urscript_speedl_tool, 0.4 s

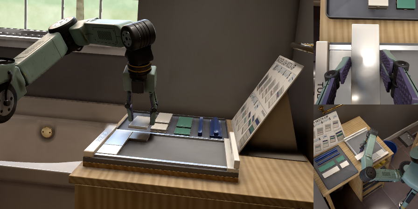R -25 268 1205, 8 93 36, 99 -4 -12, 51. Base. Camera 360, 1 19 98, 100 -7 0

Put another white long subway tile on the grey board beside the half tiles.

speedl(in_tool([-0.209, 0.026, -0.062, 0.00, -0.02, 0.00]), a=5)
rq_move(164)
set_base([0.000, 0.000, 0.000])
